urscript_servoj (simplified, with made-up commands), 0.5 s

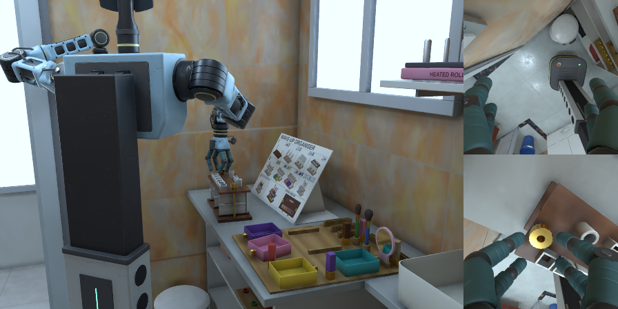R joints 63 4 -68 46 -118 87 -29, 558 -55 149, -8 4 -100, -40 -92 0, 36, tips 19 -26 131, 19 26 131, -19 26 131, -19 -26 131. L joints 148 82 -122 122 110 -107 131, 353 336 450, 0 0 -100, 0 -100 0, 112, tips 19 66 131, 19 -66 131, -19 -66 131, -19 66 131. Torso joints 860. Base. Camera -952 -696 568, 91 35 -21, 36 -93 -1
right: servoj([1.1042, 0.0749, -1.1903, 0.7988, -2.0568, 1.5106, -0.5036])
right: rq_move(173)
right: set_thumb([0.019, -0.026, 0.131])
right: set_index([0.019, 0.026, 0.131])
right: set_middle([-0.019, 0.026, 0.131])
right: set_ring([-0.019, -0.026, 0.131])
left: servoj([2.5752, 1.4311, -2.1280, 2.1358, 1.9189, -1.8716, 2.2902])
left: rq_move(0)
left: set_thumb([0.019, 0.066, 0.131])
left: set_index([0.019, -0.066, 0.131])
left: set_middle([-0.019, -0.066, 0.131])
left: set_ring([-0.019, 0.066, 0.131])
set_torso([0.860])
set_base([0.000, 0.000, 0.0000])

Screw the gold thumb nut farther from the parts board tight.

right: servoj([1.1001, 0.0814, -1.1925, 0.8110, -2.0615, 1.5068, -0.4975])
right: rq_move(202)
right: set_thumb([0.019, -0.018, 0.131])
right: set_index([0.019, 0.020, 0.131])
right: set_middle([-0.019, 0.020, 0.131])
right: set_ring([-0.019, -0.020, 0.131])
set_base([0.000, 0.000, -0.0001])
